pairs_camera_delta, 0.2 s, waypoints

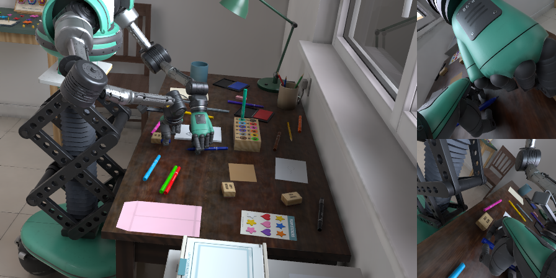R -149 17 1637, -8 89 44, -17 -45 88, 1, tips 18 35 106, 19 58 107, 6 45 63, -10 43 56, -22 41 51. L -44 44 1666, -6 89 46, -21 -46 86, 14, tips 17 -26 106, 17 -68 108, 7 -44 74, -10 -40 66, -21 -39 60. Base. Camera 780, 8 -89 -44

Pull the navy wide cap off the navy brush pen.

R: position x=+0 y=+0 z=+0 grip=-1 thumb thumb_x=+1 thumb_y=+8 thumb_z=-4 index index_x=+1 index_y=-10 index_z=-6 middle middle_x=+0 middle_y=-1 middle_z=+1 ring ring_x=+0 ring_y=-1 ring_z=+0 little little_x=+1 little_y=-1 little_z=+1 | L: position x=+0 y=+2 z=+1 grip=-2 thumb thumb_x=+0 thumb_y=-3 thumb_z=+0 index index_x=+0 index_y=+3 index_z=+0 middle middle_x=+0 middle_y=+0 middle_z=+0 ring ring_x=+0 ring_y=+0 ring_z=+0 little little_x=+1 little_y=+0 little_z=-1 | base forward=+0 left=+0 turn_left=+0.0
